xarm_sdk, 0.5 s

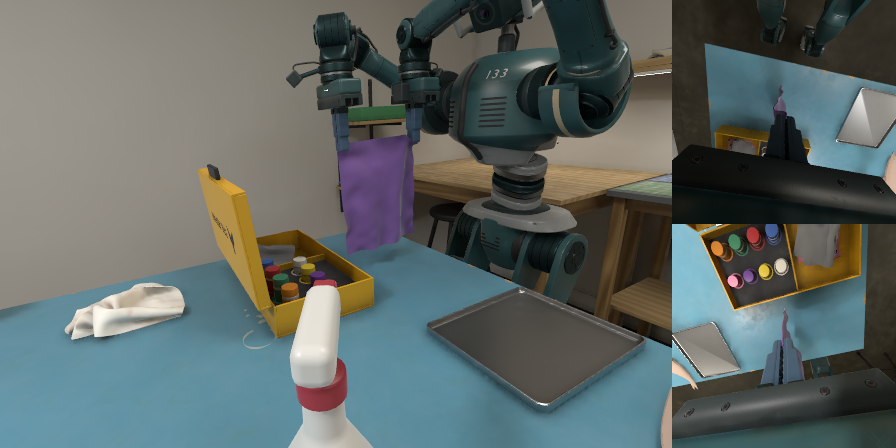R 480 6 287, -2 2 -100, 2 -100 -2, 2. L 295 -4 289, 0 0 -100, -3 100 0, 2. Base. Camera 792 668 338, -38 -88 -29, -91 41 -6
right.set_servo_cartesian([479.7, 6.1, 287.0, -178.8, 1.3, 1.4])
right.set_gripper_position(15)
left.set_servo_cartesian([294.9, -3.8, 289.4, -179.7, 0.3, -178.2])
left.set_gripper_position(16)
base.move(0.0, 0.0, 0.0)

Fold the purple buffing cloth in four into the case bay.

right.set_servo_cartesian([479.3, 4.8, 289.6, -180.1, -0.2, 2.8])
right.set_gripper_position(3)
left.set_servo_cartesian([293.7, -6.6, 287.9, -179.9, 0.4, -177.0])
left.set_gripper_position(35)
